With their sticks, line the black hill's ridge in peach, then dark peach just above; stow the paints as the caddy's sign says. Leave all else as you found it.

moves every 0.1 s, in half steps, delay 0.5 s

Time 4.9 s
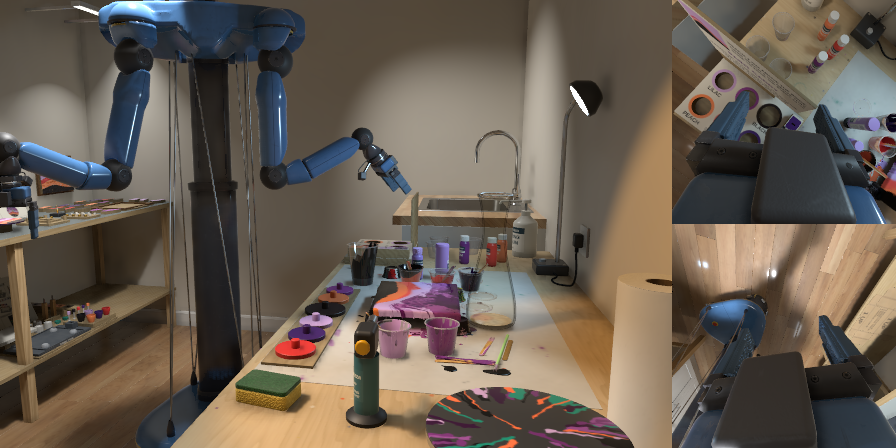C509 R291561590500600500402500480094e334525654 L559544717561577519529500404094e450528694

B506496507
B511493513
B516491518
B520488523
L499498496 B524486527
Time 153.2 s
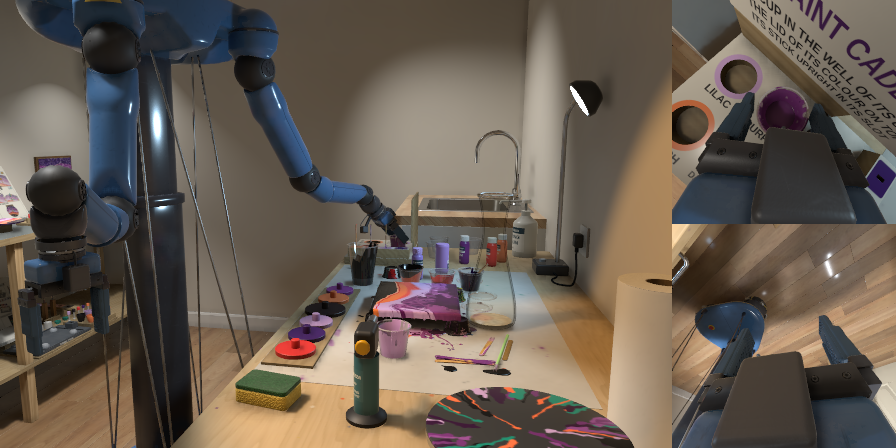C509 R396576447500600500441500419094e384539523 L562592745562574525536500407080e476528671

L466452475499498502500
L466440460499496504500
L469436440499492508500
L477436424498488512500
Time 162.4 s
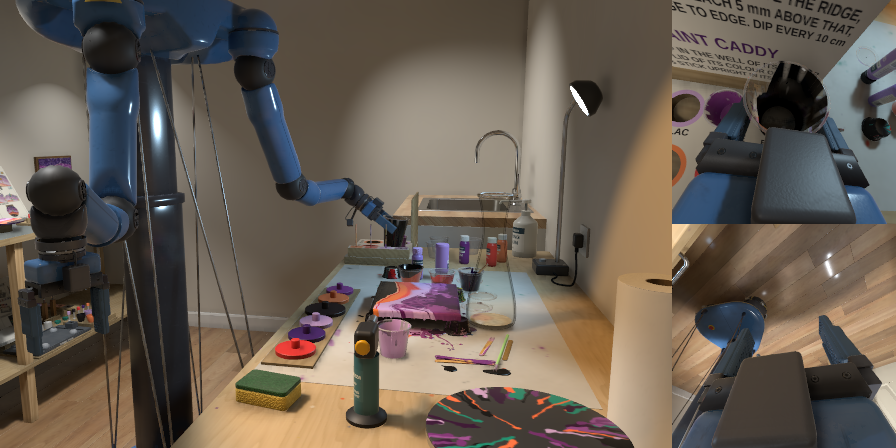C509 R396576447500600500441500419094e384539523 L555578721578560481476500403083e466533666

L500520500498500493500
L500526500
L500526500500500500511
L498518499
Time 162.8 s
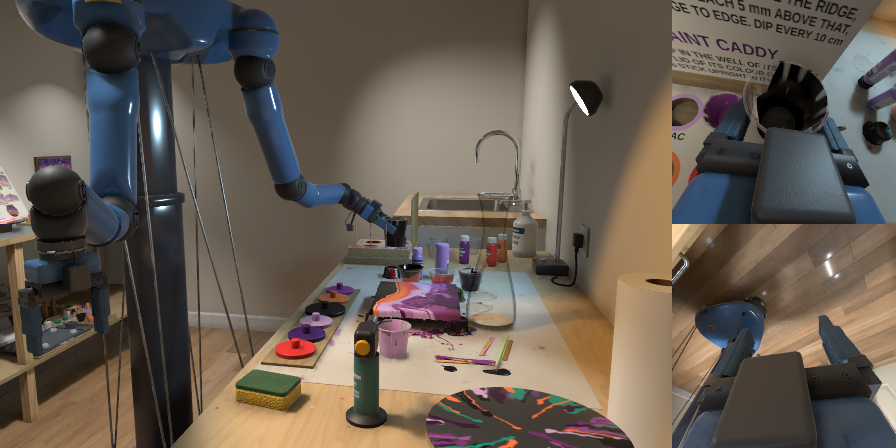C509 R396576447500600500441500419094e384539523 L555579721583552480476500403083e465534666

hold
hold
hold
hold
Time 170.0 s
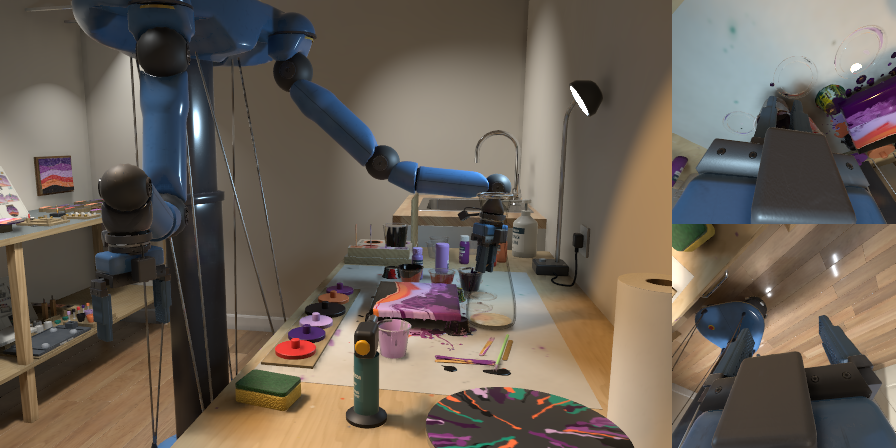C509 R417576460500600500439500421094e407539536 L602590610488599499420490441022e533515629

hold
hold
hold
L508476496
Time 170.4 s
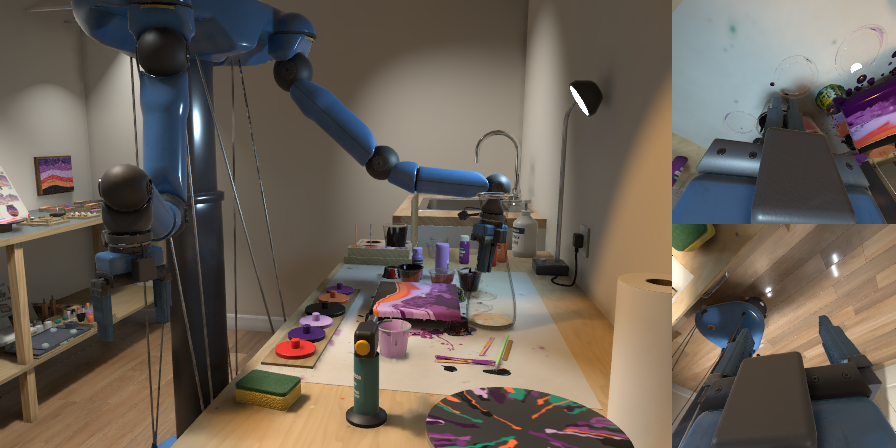C509 R417576460500600500439500421094e407539536 L602590610488599499420490441009e533515629

L516450491
L519436488
L519432490
L515432501497498497500
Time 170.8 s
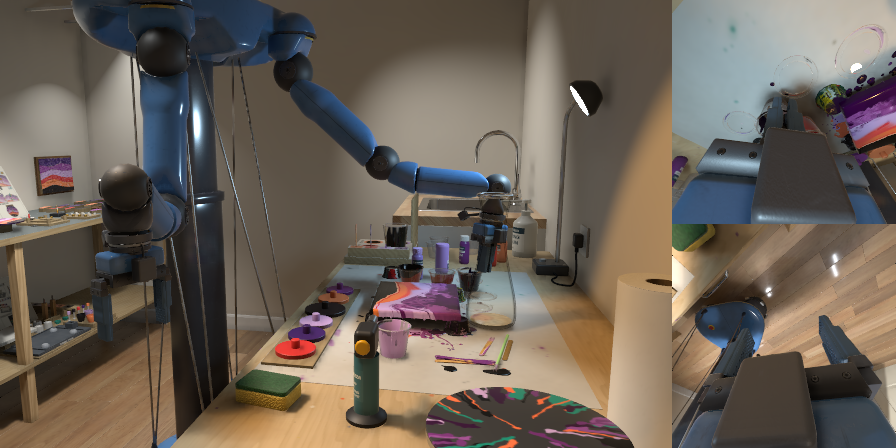C509 R417576460500600500439500421094e407539536 L602590610488599499420490441009e533515629

L505440515496494494500
L493446536493488491500
L484446556488484485500
L472450571486480480500
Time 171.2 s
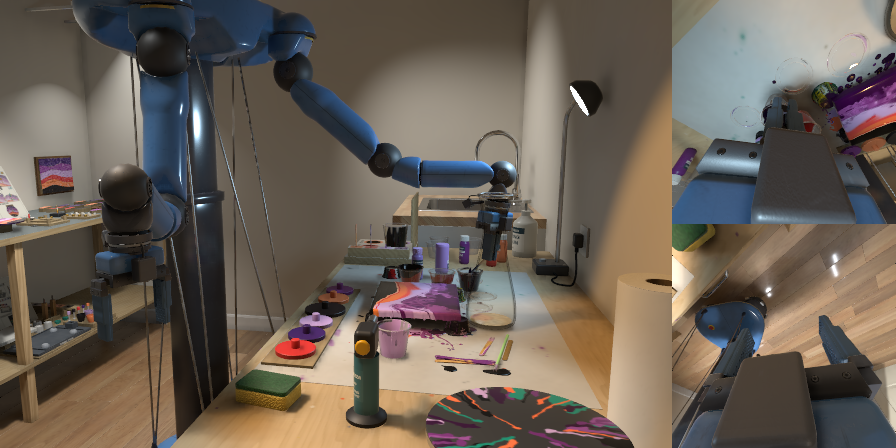C509 R417576460500600500439500421094e407539536 L606579608489599499420490441009e535514628

L467454580487478478500
L461458586487476476500
L456462588487476476500
L453470589488476479500
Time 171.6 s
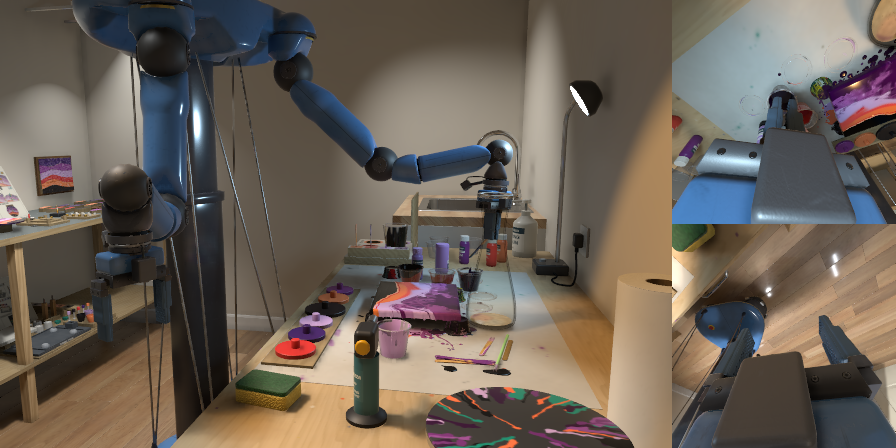C509 R417576460500600500439500421094e407539536 L606566613495600494423492436009e533516631

L450478591488476479500
L446488591490478480500
L444494590492480482500
L443502588491480484500
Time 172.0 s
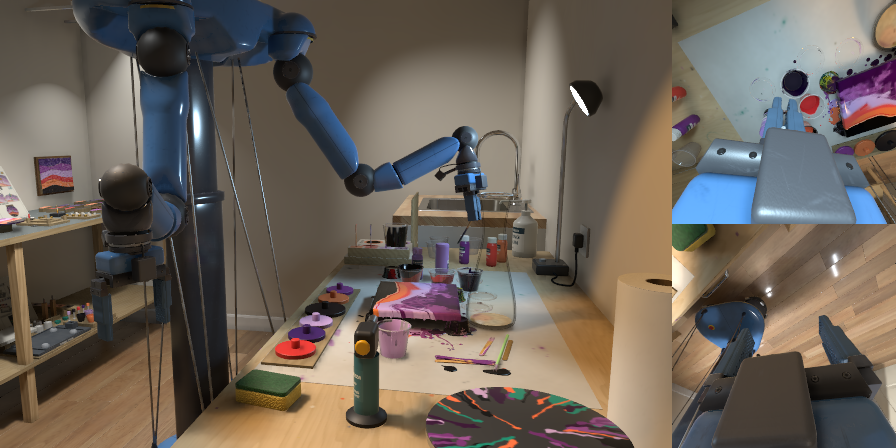C509 R417576460500600500439500421094e407539536 L599556630515598485434498425009e519528641

L441508587491480484500
L441514587493480485500
L441518587493480485500
L440522585495482483500
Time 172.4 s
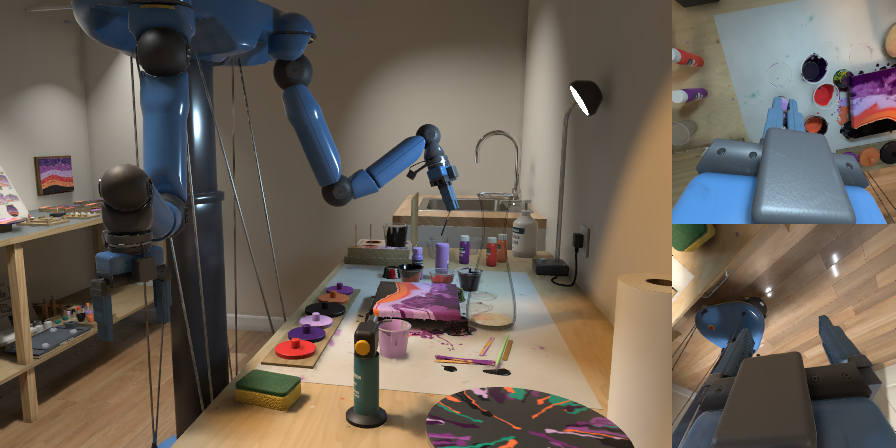C509 R417576460500600500439500421094e407539536 L587552650533592481448501415009e502537649

L440524585495482483500
L444528586495484485500
L451534584496486488500
L467536569499488491500
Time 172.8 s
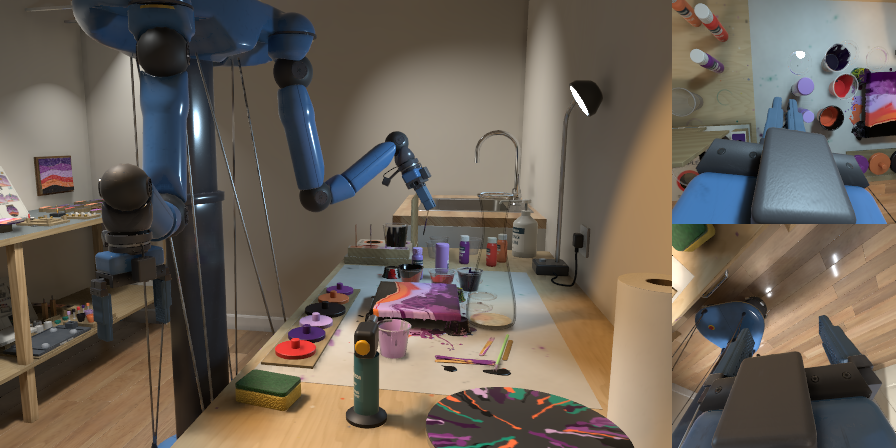C509 R417576460500600500439500421094e407539536 L574554669547586481461500408009e485541651

L484532550499492496500
L495520526
L499506508
hold
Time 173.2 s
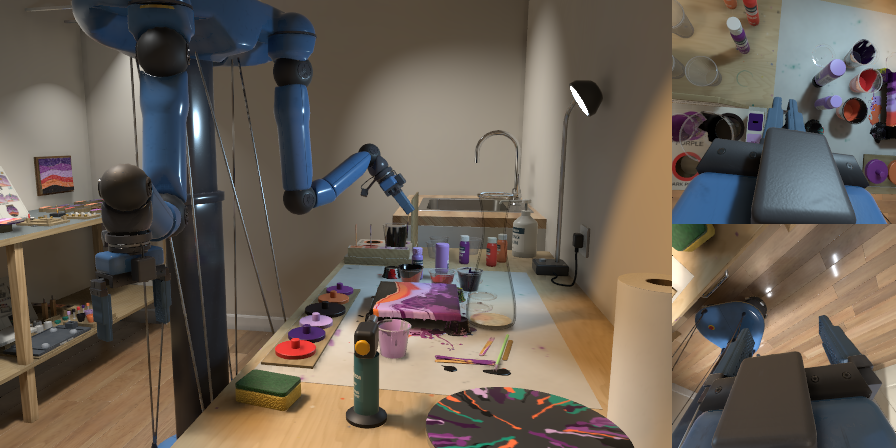C509 R417576460500600500439500421094e407539536 L561559688559579483473500404009e473542647

hold
hold
hold
L500504511
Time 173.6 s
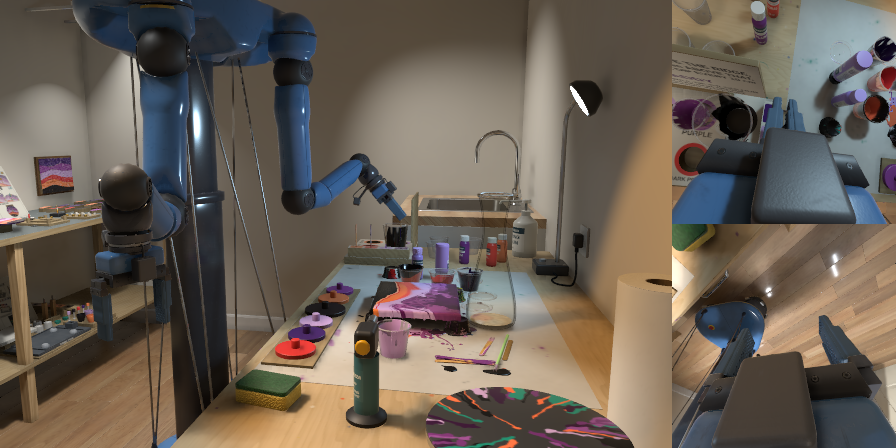C509 R417576460500600500439500421094e407539536 L558565697563577486478500403009e472542646

L499508521
L497514520
L498516512
L504516506
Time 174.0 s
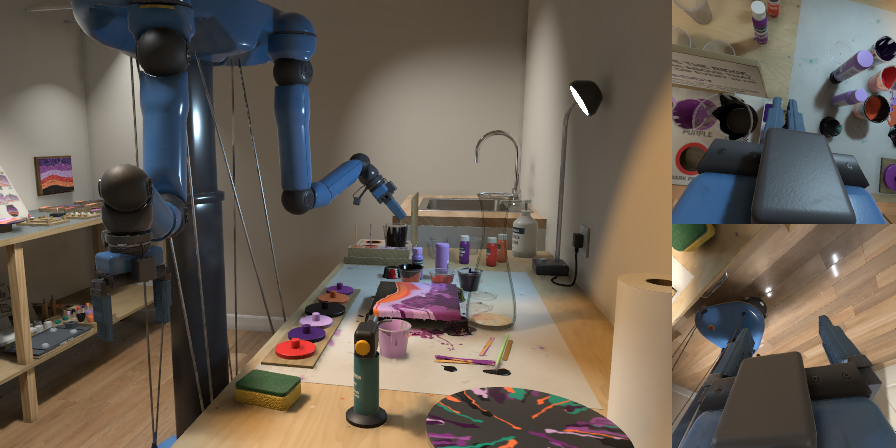C509 R417576460500600500439500421094e407539536 L558565697562577486478500403009e472542646

L509514499
L505512498
L500508500
L497504501
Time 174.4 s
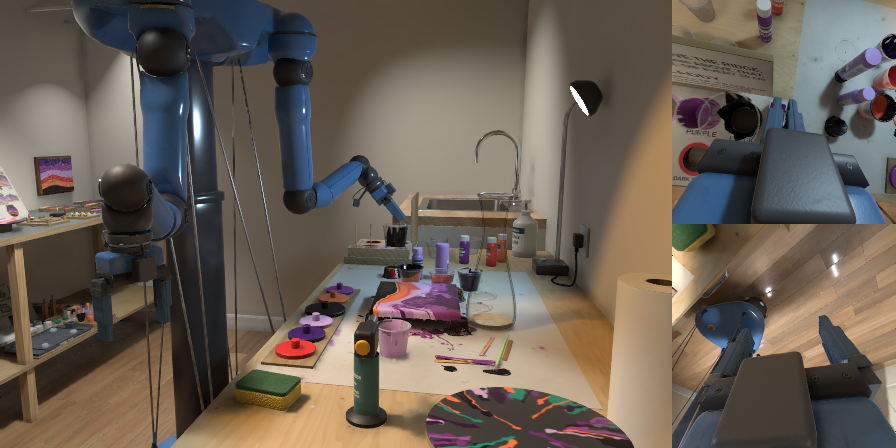C509 R417576460500600500439500421094e407539536 L557567700562577486477500403009e473542648

hold
hold
hold
L500512500
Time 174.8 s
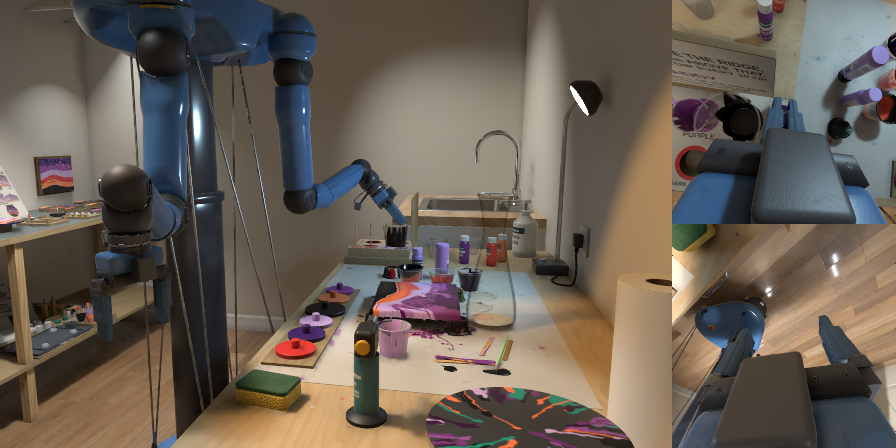C509 R417576460500600500439500421094e407539536 L559570701562577486478500403009e473542648

L500524500499500502500
L500530500
L500528500502500501515
L498516499
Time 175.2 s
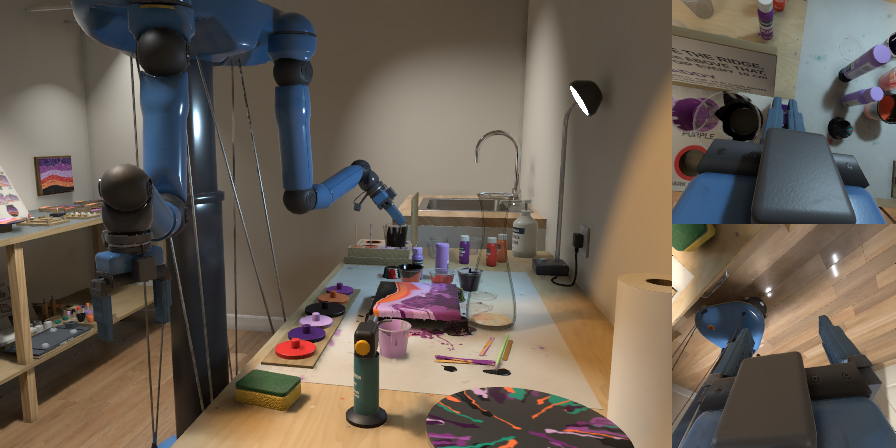C509 R417576460500600500439500421094e407539536 L558570701562577486478500403009e473542648

hold
hold
hold
hold
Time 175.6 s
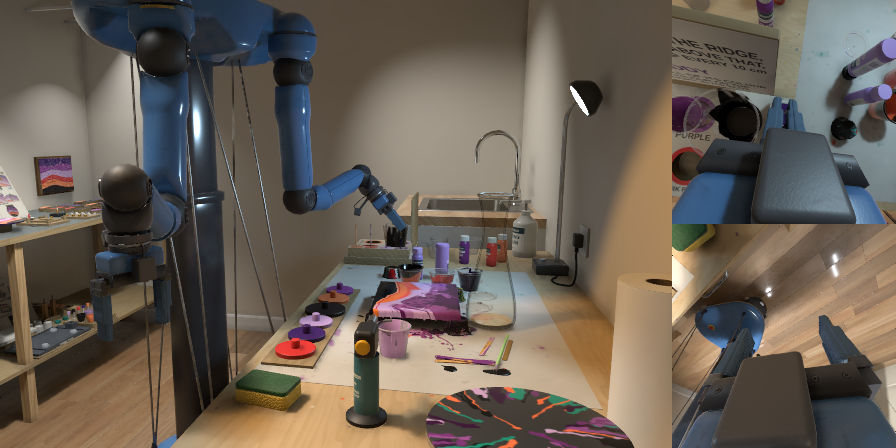C509 R417576460500600500439500421094e407539536 L558575701562577486478500403009e473542648

L502500501
hold
L500500500
hold
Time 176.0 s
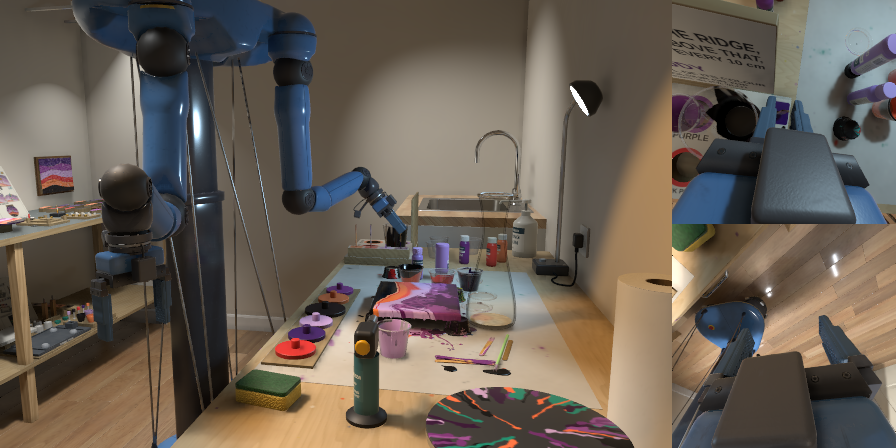C509 R417576460500600500439500421094e407539536 L558577701562577486478501403024e472542647

hold
L491476501
L484452503500500500540
L481446493499500502540
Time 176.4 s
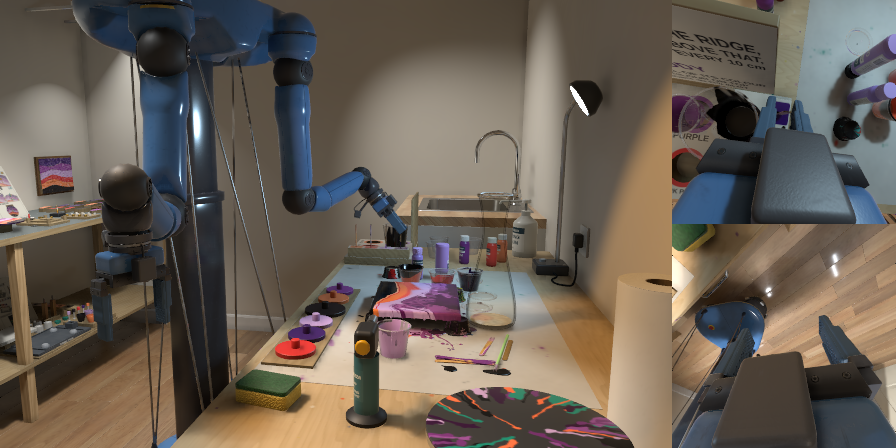C509 R417576460500600500439500421094e407539536 L558577701562577486478501403024e472542647

L484452475500502506540
L487462442499508515540
L491470412499512521540
L493478395500512523540
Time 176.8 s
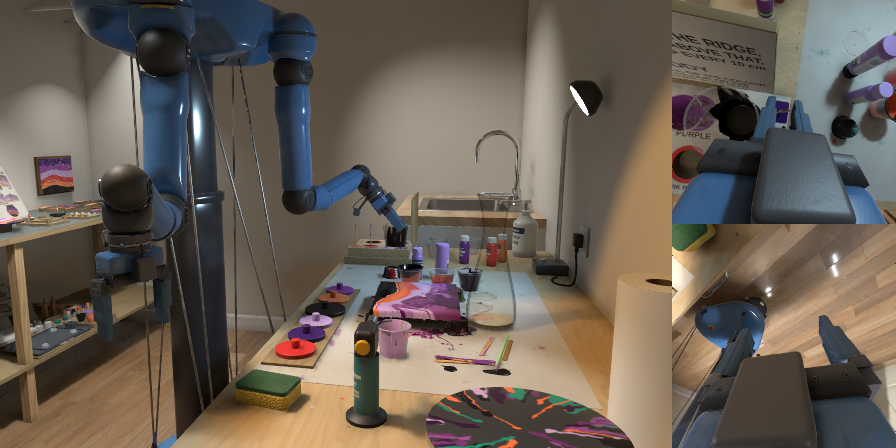C509 R417576460500600500439500421094e407539536 L557573701562577486478501403024e472542647

L495484390500512523534
L495490390501514522500
L495494390501512520500
L496496388500512517500
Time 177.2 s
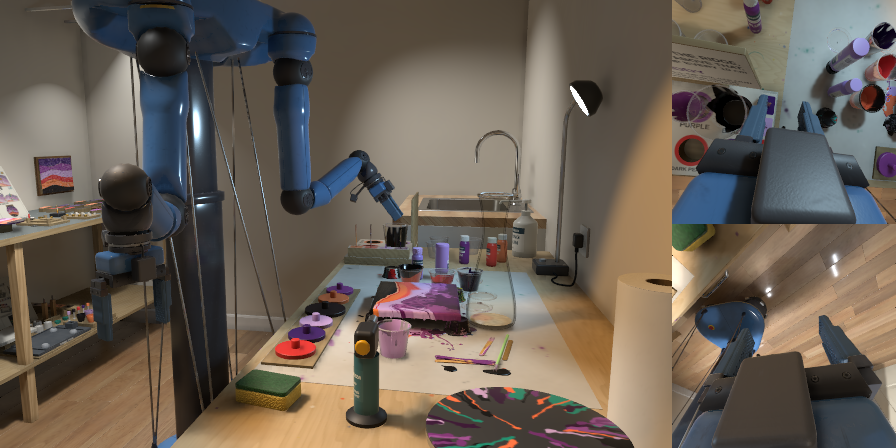C509 R417576460500600500439500421094e407539536 L554564692555582484474499403052e471542646

L496498388498512516500
L496500388499510515500
L493502389500508511500
L491504388501508509500
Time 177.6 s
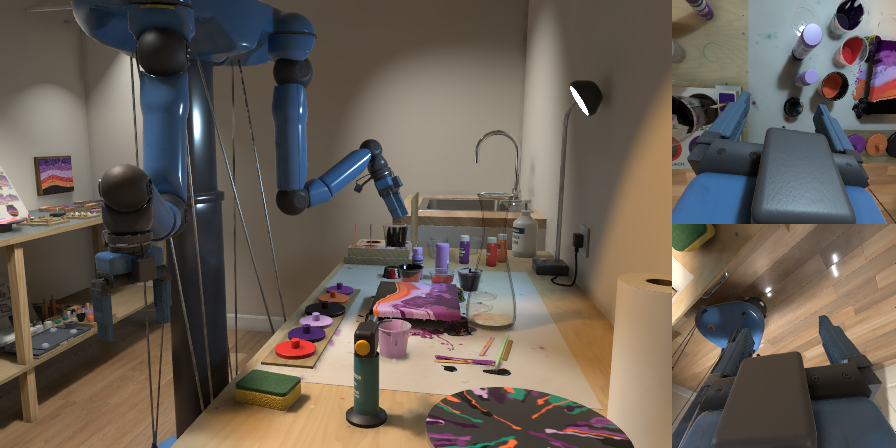C509 R417576460500600500439500421094e407539536 L553560668539590481466495406094e468542643

L489506390500508506500
L487510389501506504500
L484512390499504502500
L482512390500504500500
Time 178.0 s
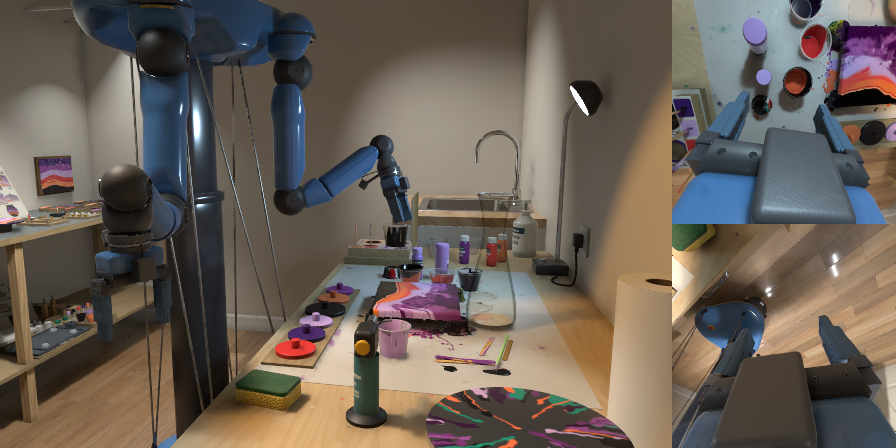C509 R417576460500600500439500421094e407539536 L552560644527594479460491409094e466542644

L480512391500504500500
L480514391499504497500
L478516390499504497500
L477516392499504497500
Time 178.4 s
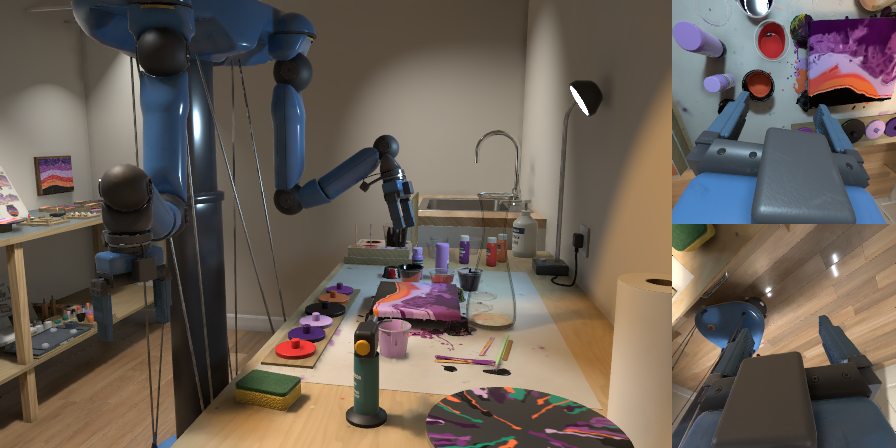C509 R417576460500600500439500421094e407539536 L549562620522596480457491410094e466542645

L477514392499502497500
L475516391499502497500
L475516391499502496500
L475516393499502496500
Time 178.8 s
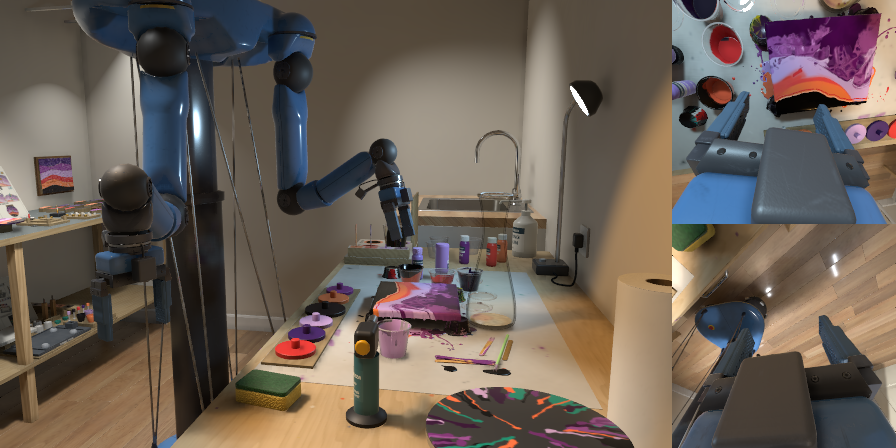C509 R417576460500600500439500421094e407539536 L544564596523595481454493411094e469542645

L475516391499502496500
L475518391501502496500
L475518393501502496500
L475516393499502496500
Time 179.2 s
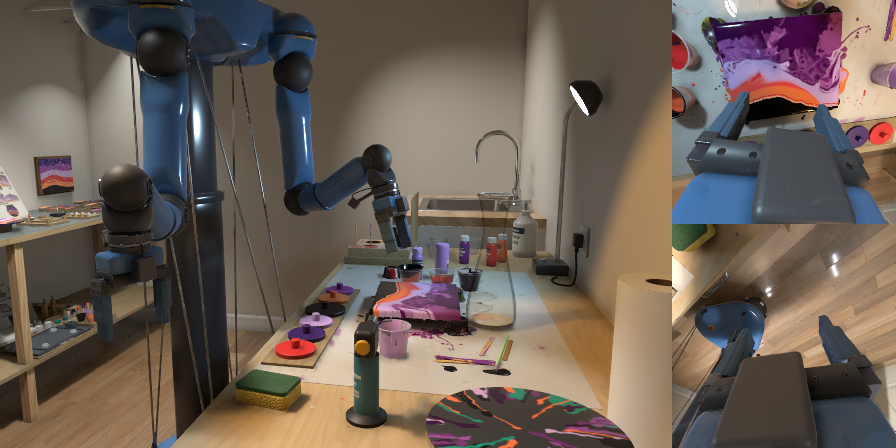C509 R417576460500600500439500421094e407539536 L539568573524595481453494412094e474542640

L475516393
L475518393499502497500
L477520394499502496500
L480526395499502496500
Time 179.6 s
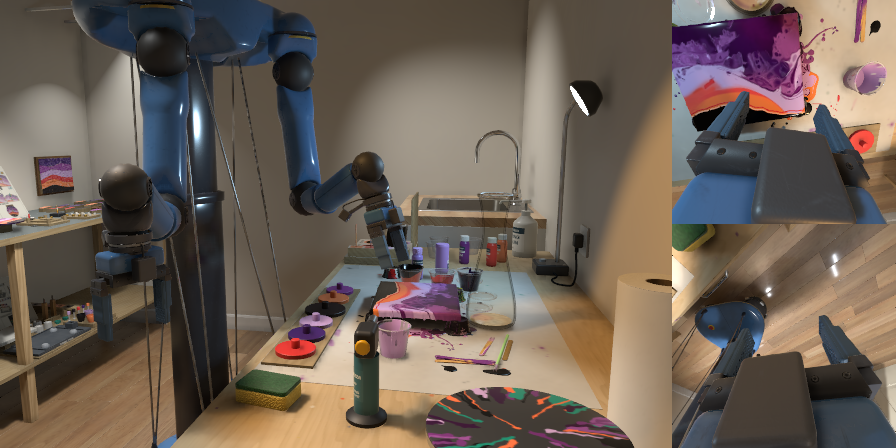C509 R417576460500600500439500421094e407539536 L534571550527594482452497412094e480540629

L483532400499502496500
L491534425
L500532453
L503520480498502499500
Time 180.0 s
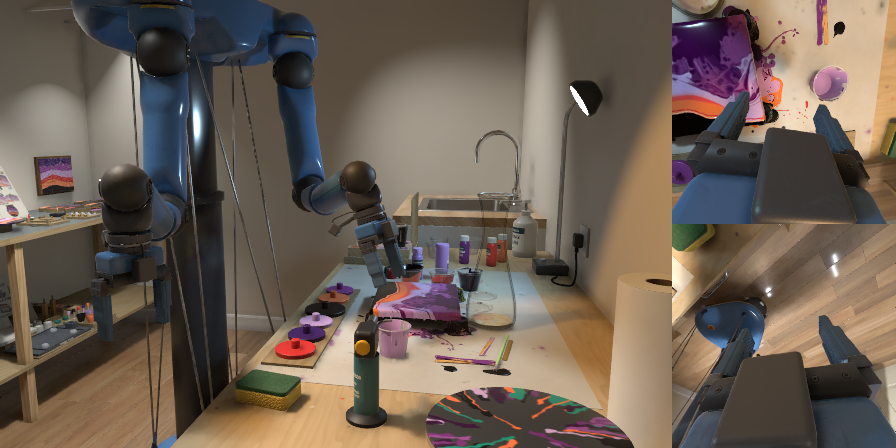C509 R417576460500600500439500421094e407539536 L528575526530594482451499413094e483536613

L502506494
hold
hold
hold
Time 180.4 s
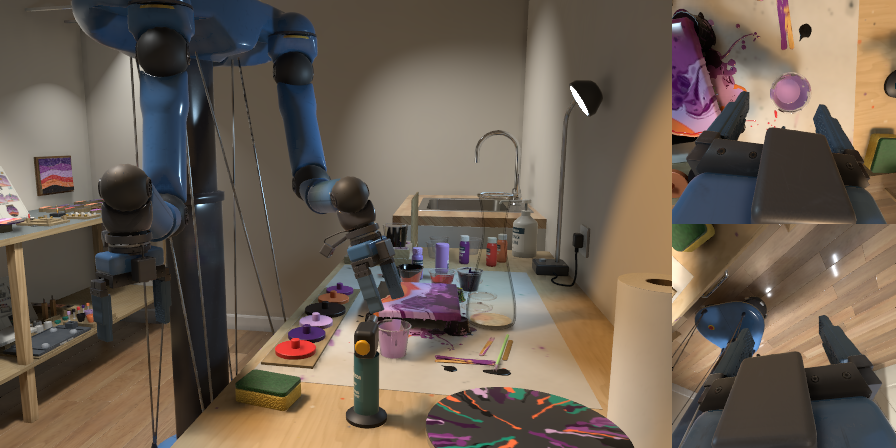C509 R417576460500600500439500421094e407539536 L526582508532593482451501413094e484527596

hold
hold
L502500501
hold
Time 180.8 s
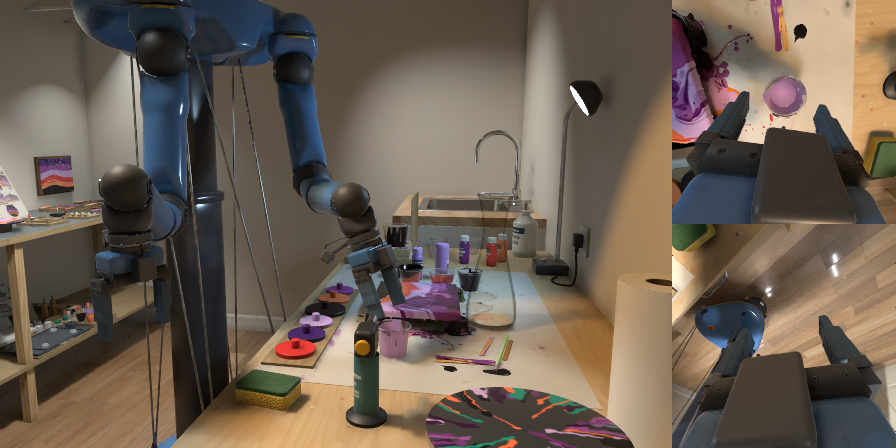C509 R417576460500600500439500421094e407539536 L526584506533593481450500413094e485526594

hold
hold
L501512496500500500497
L505526493500500500496
